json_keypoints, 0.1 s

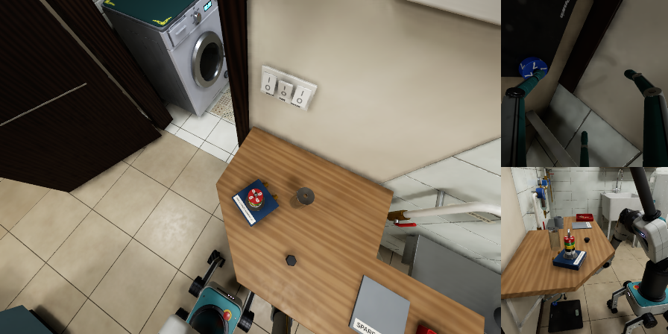R 816 -288 138, 87 -7 -50, 50 -4 87, 175, tips 0 -96 200, 83 48 199, -83 48 200. Base. Camera 482 22 1459, 31 18 -93, 48 -88 -1
{"arm": {"points": [712.5, -280.3, 197.2, 768.1, -284.6, 53.0, 864.7, -291.8, 222.1], "thumb": [0.0, -96.3, 199.7], "index": [83.3, 47.9, 199.2], "middle": [-83.3, 48.0, 199.7]}, "base": [0.0, 0.0, 0.000]}

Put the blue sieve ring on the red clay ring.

{"arm": {"points": [711.7, -283.2, 190.4, 766.9, -287.8, 46.1, 863.9, -294.6, 215.0], "thumb": [0.0, -95.9, 199.7], "index": [83.1, 47.9, 199.3], "middle": [-83.4, 47.9, 199.0]}}
